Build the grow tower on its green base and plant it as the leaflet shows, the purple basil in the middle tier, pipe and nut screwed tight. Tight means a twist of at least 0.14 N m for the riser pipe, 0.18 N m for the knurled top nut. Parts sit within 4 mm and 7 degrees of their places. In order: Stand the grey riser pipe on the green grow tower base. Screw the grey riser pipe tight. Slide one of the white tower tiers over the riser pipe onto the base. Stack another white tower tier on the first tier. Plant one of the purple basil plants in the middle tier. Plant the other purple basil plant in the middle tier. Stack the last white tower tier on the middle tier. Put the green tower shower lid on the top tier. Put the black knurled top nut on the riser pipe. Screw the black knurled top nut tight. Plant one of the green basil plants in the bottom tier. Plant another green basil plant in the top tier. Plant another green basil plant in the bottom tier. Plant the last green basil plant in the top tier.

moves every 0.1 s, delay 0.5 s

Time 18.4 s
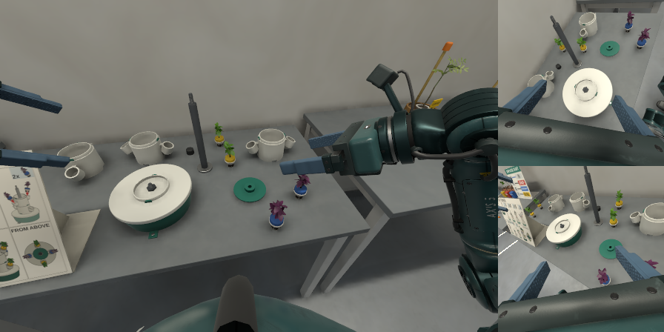C541 R523554323429554545560514579110e603584280 L417545327546566559542542419110e365533229

hold
R500498500 L500498500
R500492500e500492500 L500492500e500492500
R500485500e500484499 L500484500e500483500
R500478500e500478500 L500478500e500478500
R500473500e500475504 L500474500e500479502
R500473500e500475504 L500474500e500480503
R500477500e500477501 L500477500e500479501
R500479500e500478500 L500478500e500478500
R500480500e500479499 L500479500e500478500
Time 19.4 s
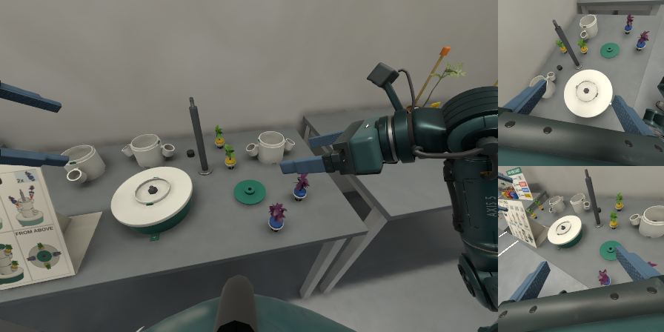C541 R523554323429554545560513579110e603584280 L417544327546566559542542419110e365533229

R500479500e500479499 L500479500e500478500
R500478500e500478500 L500478500e500478500
R500478500e500479500 L500479500e500478500
R500482500e500481497 L500482500e500478498
R500488500e500487494 L500488500e500480496
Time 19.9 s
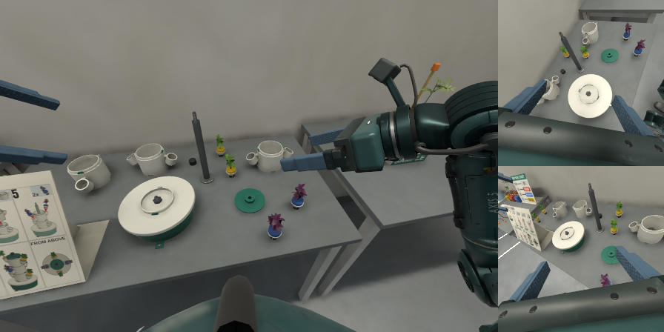C541 R523552323429554545560514579110e602583281 L417543327546566559542542419110e365534230

Le501488497
hold
hold
hold
hold
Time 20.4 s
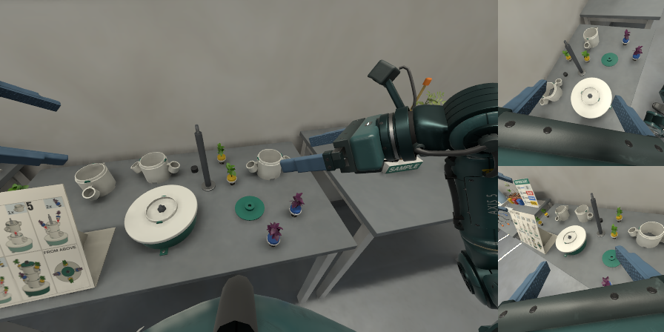C541 R523554323429554545560513579110e602584280 L417544327546566559542542420110e365534229

hold
B502504502
R500500500 B506509504
B511515506
B514520508
B517525511
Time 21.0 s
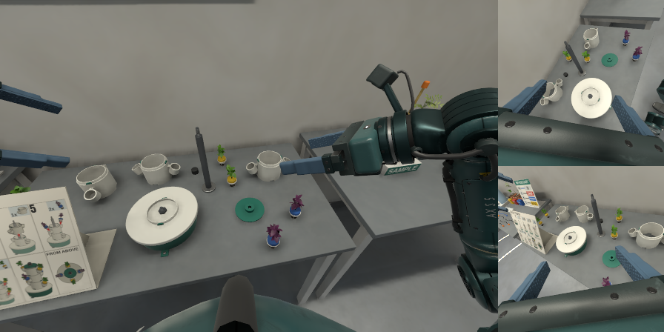C541 R523554323429554545560514579110e602585280 L417545327546566559542542419110e365533229

B520530513
B522533514
B523536515
B524537516
B525538516
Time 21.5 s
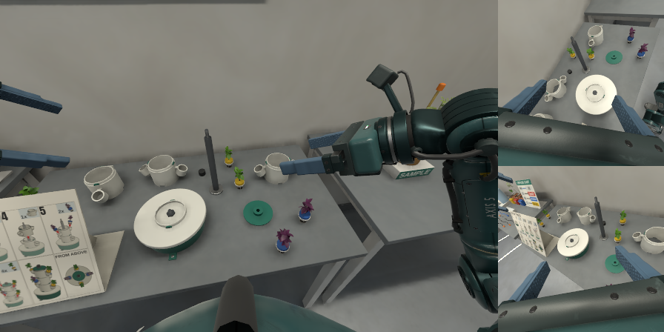C541 R523554323429554545560514579110e602585280 L417545327546566559541542420110e365533229

B526538516
B525537516
B523534515
B521531513
B519528512
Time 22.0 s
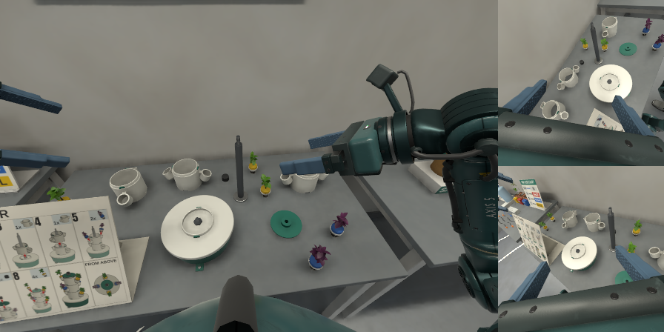C541 R523554323429554545560513579110e602585280 L417545327546566559542542419110e365533229

B516524510
B512518508
B508513506
B505507503
hold
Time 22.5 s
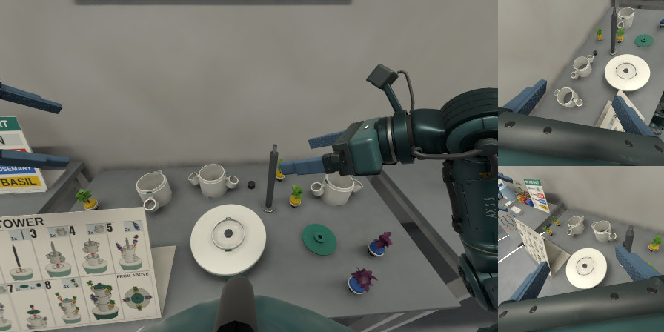C541 R523554323429554545560514579110e602585280 L417545327546566559542542419110e365533229

hold
hold
hold
hold
hold
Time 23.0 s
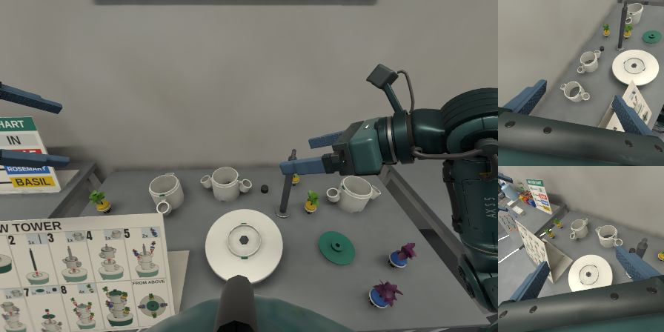C541 R523554323429554545560513579110e603585280 L418545327546566559542542419110e365533229

hold
R501499506499498496460
R502498513497496491460
R503499519496494487460
R504501521495493486460
R505502522495493485460
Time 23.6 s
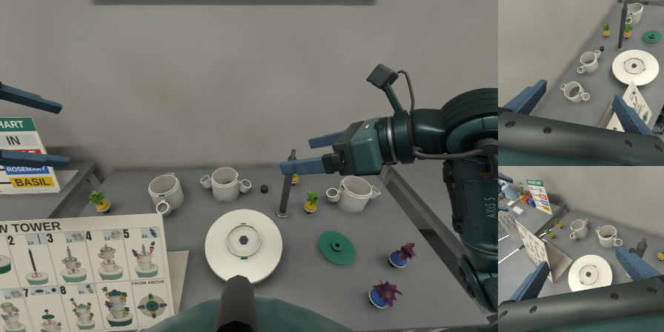C541 R523554323429554545560514579110e602585280 L417545327546566559542542419110e365533229

R505504523495493484464e495471523
R505506524495493483500e498468520
R506509523495493484500e498468516
R506511523495493484500e497471514
R506513523495492484500e495470514
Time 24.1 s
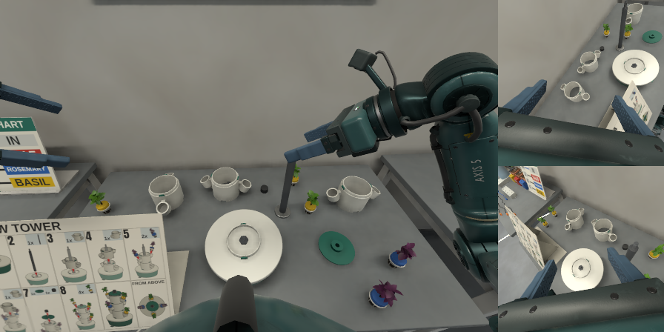C541 R524554331437569534554508584076e600573292 L417545327546566559542542419110e365533229

R506515523495492484500e494470513
R506517524496493484500e492471512
R506520524496493484500e490473511
R506522524495493484500e485475512
R507524524495493484500e481480512
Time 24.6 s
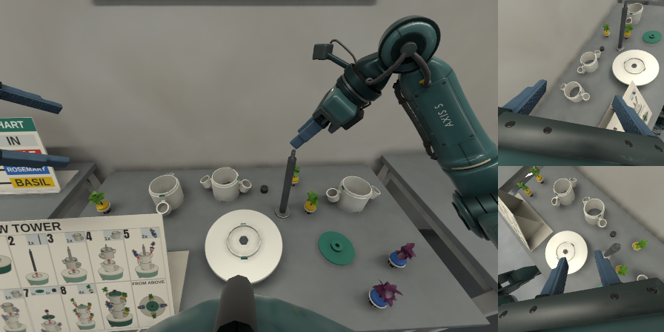C541 R527559343456588519543502590045e598557301 L417545327546566559542542419110e365533229

R507525523496493485500e479482512
R506523520497494487500e479485511
R505519516497495489500e481492508
R502511509e487496506
R501504503500499498500
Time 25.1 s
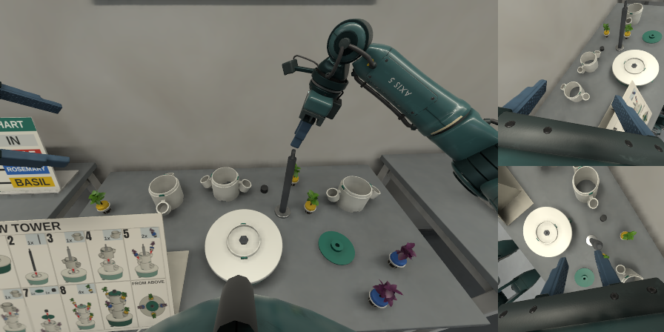C541 R530569355482598505530500595045e591543307 L417545327546566559542542420110e365533229

hold
hold
R498515499500499500500
R497530498
R498539498499499499500
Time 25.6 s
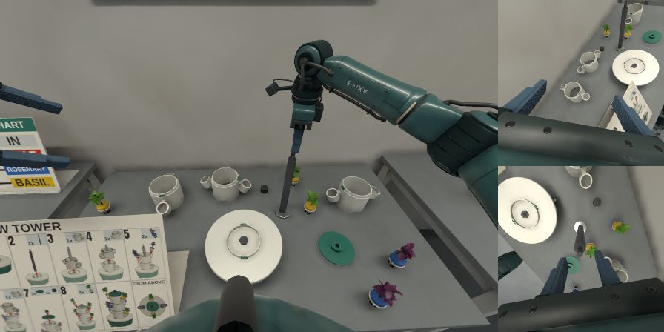C541 R532578363500600499521501598045e584539311 L418545327546566559542542419110e365533229

R499538499
R500533500500500500500
R500524500
R500513500
hold
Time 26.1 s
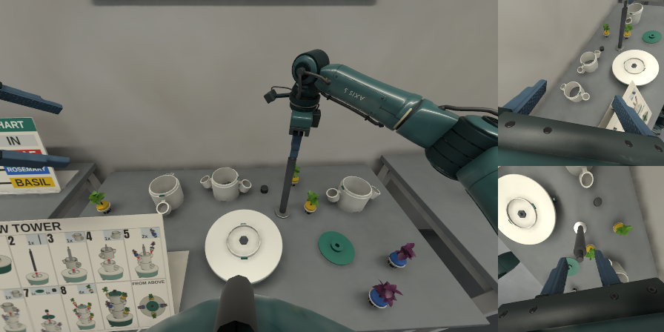C541 R531586362500600499520501598045e584544310 L417545327546566559542542419110e365533229

hold
R500500500500500500460
R500500500500500500460
R500500500500500500460
R500500500500500500466
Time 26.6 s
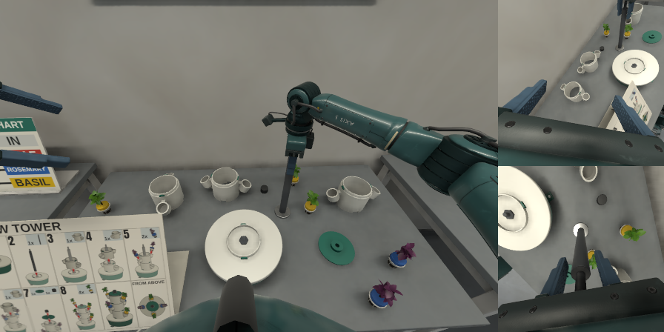C541 R531599362500600499520501598045e584549309 L417545327546566559542542419110e365533229

hold
hold
hold
hold
R500488500
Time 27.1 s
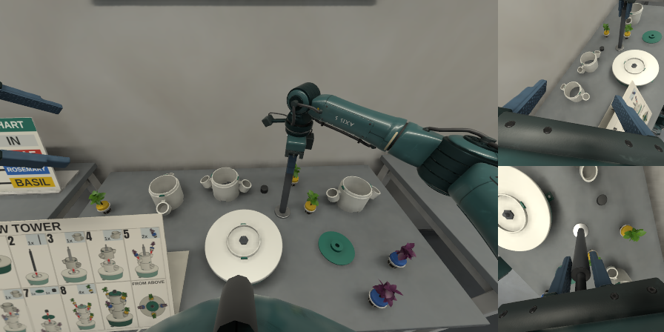C541 R531599362500600499520501598025e584549309 L417545327546566559542542419110e365533229

R500476500
R500466500
R499464498
R493458493500497500500
R486454486500494500500e497472502 Le500501500
R477461475500491500500e497468501
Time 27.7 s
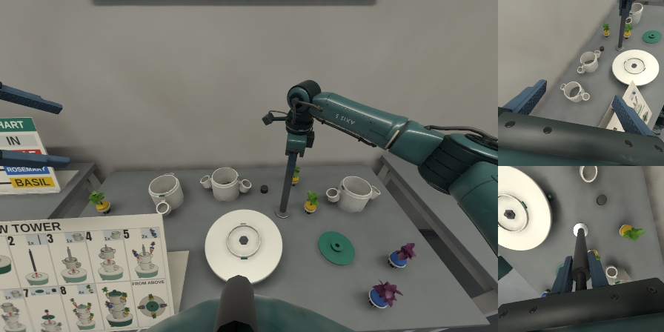C541 R531594362500600499520501598024e584547310 L417545327546566559542542419110e365533229

R470472466500488500500e495473501
R465486461499485500500e494479500
R463494459499484501500e490485502
R462498458499484500500e487492503
R462499458500484500500e481495505
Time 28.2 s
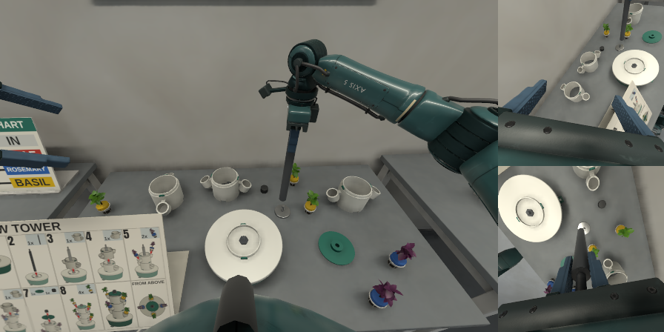C541 R526573356501600499512501599024e583534311 L417545327546566559542542419110e365533229

R462501459500484500500
R465503462500486500500
R475512473499490501500
R486520484499494501500
R495516494
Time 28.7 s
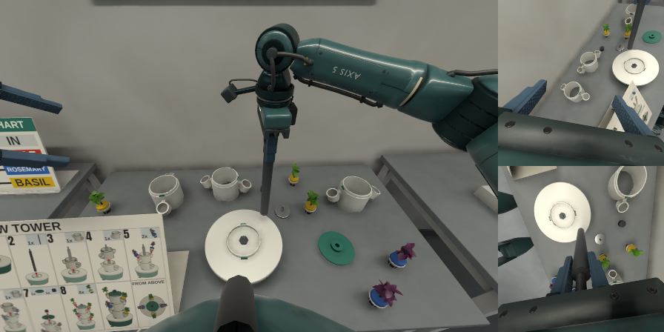C541 R507569335501600499484501599024e577527312 L417545327546566559541542419110e365533229

hold
R500500500
hold
hold
R500502501
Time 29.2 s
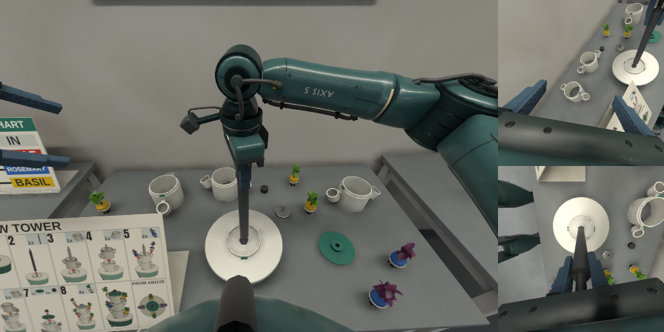C541 R496575323500600499469501595024e570530314 L417545327546566559541542419110e365533229

R500504501501500499500
R500506501
R500508500
R500507500
R500509500
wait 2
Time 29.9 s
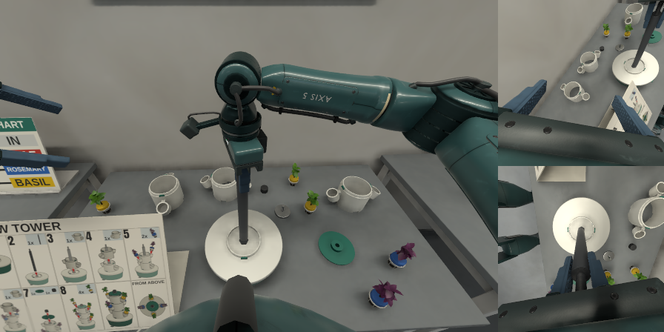C541 R496576323501600500469501595024e570531314 L417545327546566559542542419110e365533229

R500506500
R499503500
R499500500
R499497499
R500496499
hold
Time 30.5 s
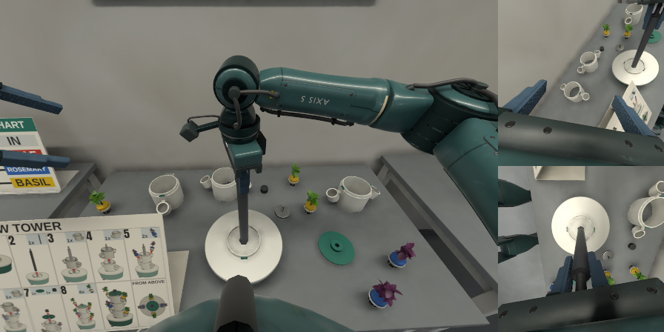C541 R496577323501600500469500595024e570531314 L417545327546566559541542419110e365533229

hold
hold
R499501500
R499503501
R499505501
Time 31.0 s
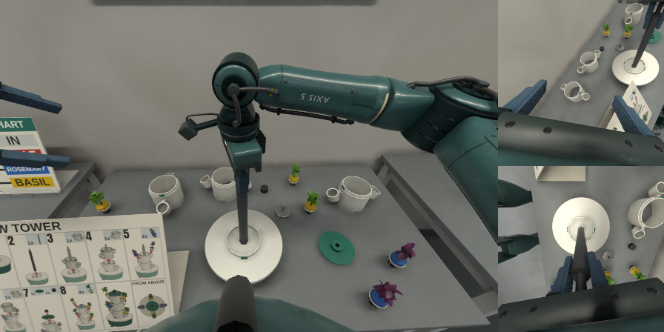C541 R496576323501600500469501595024e570530314 L417545327546566559542542419110e365533229

R500506500
R500506499
R500505500
R500503500
hold
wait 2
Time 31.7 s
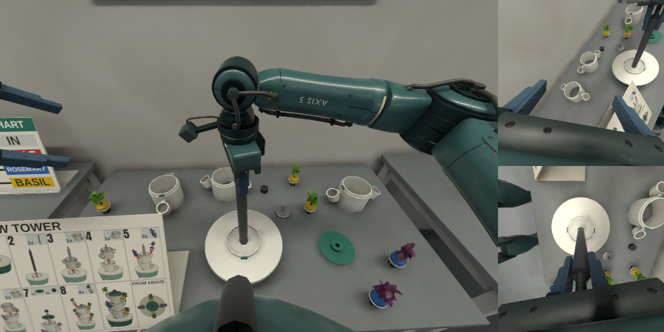C541 R495578323501600500469501595024e570531314 L417545327546566559542542419110e365533229

R499501500500522501500
R499501500500545501500
R499501500500556501500
R499501500500557501500
R499501500500557501500
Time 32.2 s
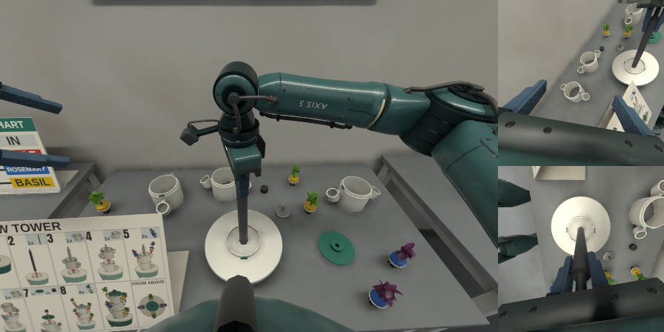C541 R496579323501600500469501595024e570532314 L417545327546566559541542419110e365533229

R499501500500557501500
R499501500501557501500
R499501500501558501500
R499501500501558501500e501493499
R499501500501557500500
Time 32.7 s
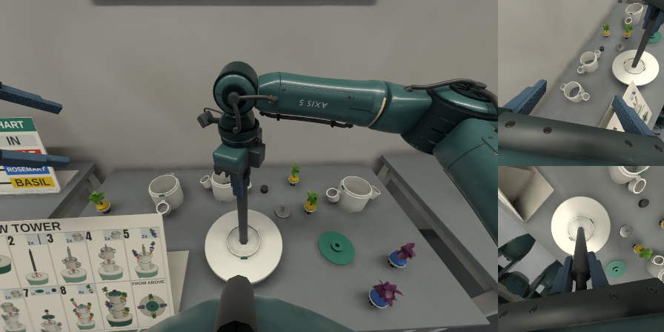C541 R496579323501600499558500582024e570531314 L417545327546566559542542419110e365533229

R499501500501557500500
R499501500501557500500
R499501500501557500500
R499501500501557500500
R499501500501557500500
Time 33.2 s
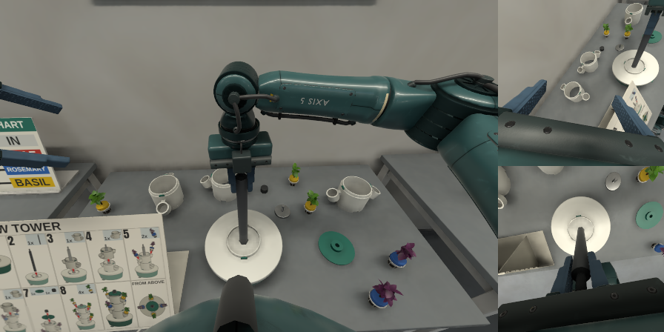C541 R496579323501600499600499493024e570528314 L417545327546566559542542419110e365533229

R499501500501553500500
R498501500501535500500
R498501500501514500500
hold
hold
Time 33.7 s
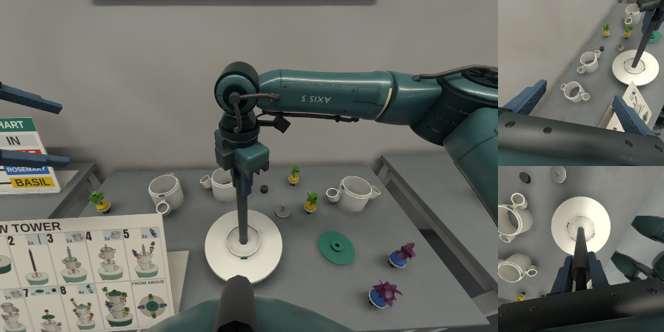C541 R496579323501600499546499411024e570526313 L417545327546566559541542419110e365533229

R499501500501499500512
hold
hold
hold
R500500500500496500500
